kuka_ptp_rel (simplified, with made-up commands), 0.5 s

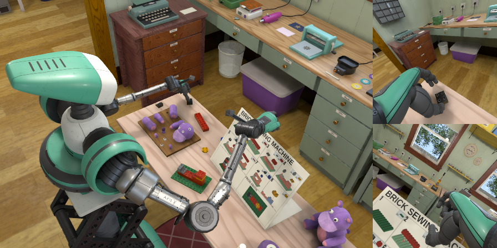R joints 46 51 -29 99 47 -53 26, 623 -243 293, 39 17 -90, 91 8 41, 28, tips 16 17 107, 16 77 108, 6 44 74, -10 40 66, -21 39 59. L joints 39 24 -24 68 -2 -64 83, 661 345 59, 35 -16 -92, -53 -85 -6, 51, tips 15 -14 124, 23 -79 126, 7 -79 125, -10 -40 66, -21 -39 60. Torso joints 306. Base. Camera -188 -869 1254, 41 60 -69, 82 -57 -1

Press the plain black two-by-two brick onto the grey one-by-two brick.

R: PTP_REL {A1 -0.05, A2 0.11, A3 0.07, A4 0.06, A5 0.12, A6 0.01, A7 -0.01}
R: GRIP(28.5)
L: PTP_REL {A1 -0.76, A2 -1.79, A3 -0.26, A4 -5.39, A5 -2.32, A6 5.35, A7 2.22}
L: GRIP(50.7)
